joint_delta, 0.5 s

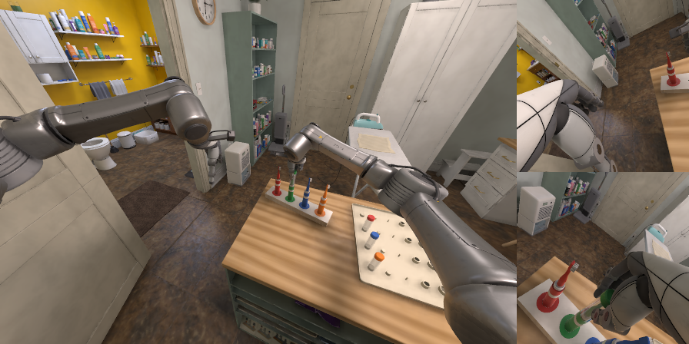R joints 67 43 -50 71 -140 82 -117, 791 -225 183, 2 -1 -100, 89 -45 3, 17, tips 16 34 133, 26 65 135, 7 69 134, -11 47 60. L joints 89 53 -65 100 -113 84 -114, 637 94 338, 0 0 -100, -100 0 0, 104, tips 9 10 133, 25 -112 135, 6 -113 135, -11 -113 131. Torso joints 785. Base. Camera 142 -7 662, 82 -7 -57, -8 -100 0

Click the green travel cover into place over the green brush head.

R509508501507512513498485t502523492i498490497m500488496r500500500 L501502501504501502502500 B500500500
